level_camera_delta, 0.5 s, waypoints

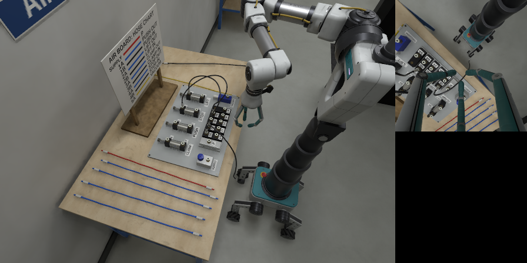R 201 787 576, 2 100 2, -4 2 -100, 27, tips 0 -21 200, 17 10 199, -17 10 200. Base. Camera 1841, 0 83 56, 100 1 0

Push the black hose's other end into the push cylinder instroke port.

R574636511507593498492t500503499i497498499m503498499 B500500500
